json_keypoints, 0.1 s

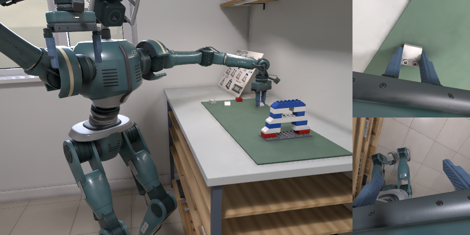R 315 -273 1194, 0 0 -100, 0 -100 0, 110. L 332 727 863, 0 0 -100, -22 -98 0, 31. Base. Camera 1011 -619 1266, -67 68 -31, 72 69 -4
{"right": {"points": [314.5, -272.7, 1314.0, 314.6, -207.6, 1194.0, 314.5, -337.6, 1193.9]}, "left": {"points": [331.5, 727.3, 983.2, 326.6, 702.2, 863.2, 337.6, 751.8, 863.2]}, "base": [0.0, 0.0, 0.000]}

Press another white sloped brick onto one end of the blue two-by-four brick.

{"right": {"points": [314.5, -272.7, 1313.7, 314.6, -207.6, 1193.8, 314.5, -337.6, 1193.7]}, "left": {"points": [339.8, 718.0, 996.8, 338.8, 707.9, 876.9, 342.3, 727.6, 876.8]}, "base": [0.1, -0.1, 0.000]}
